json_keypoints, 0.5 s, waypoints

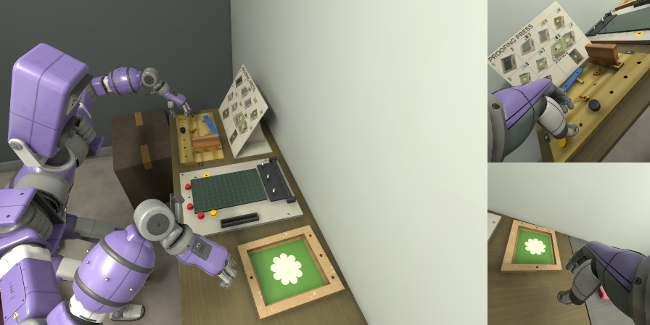R 553 -322 190, 0 0 -100, 91 -41 0, 47, tips 15 16 124, 21 78 125, 4 78 126, -12 79 122. L 403 504 77, 0 -1 -100, -99 14 0, 32, tips 15 -23 124, 24 -70 126, 6 -71 126, -10 -40 66. Base. Camera 595 -591 822, 8 70 -71, 99 -11 0
{"right": {"points": [553.1, -321.8, 310.1, 522.8, -308.6, 190.0, 584.0, -335.8, 190.2], "thumb": [15.1, 15.8, 124.0], "index": [20.9, 77.5, 125.0], "middle": [4.1, 77.9, 125.8], "ring": [-12.4, 78.8, 121.7]}, "left": {"points": [403.4, 504.9, 197.4, 377.4, 507.7, 77.4, 429.0, 500.2, 77.4], "thumb": [15.0, -23.2, 124.4], "index": [24.1, -70.1, 125.6], "middle": [6.5, -70.7, 125.5], "ring": [-10.0, -40.4, 66.1]}, "base": [0.0, 0.0, 0.000]}

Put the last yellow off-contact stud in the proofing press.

{"right": {"points": [553.0, -321.5, 309.7, 522.5, -308.3, 189.6, 583.8, -335.5, 189.8], "thumb": [15.2, 15.4, 124.0], "index": [20.9, 77.7, 125.0], "middle": [4.1, 77.8, 125.8], "ring": [-12.4, 78.0, 121.7]}, "left": {"points": [397.5, 563.4, 172.5, 371.3, 567.0, 52.6, 423.2, 559.4, 52.5], "thumb": [15.2, -22.5, 124.4], "ring": [-9.9, -40.5, 65.6]}, "base": [-0.2, -0.2, 0.000]}
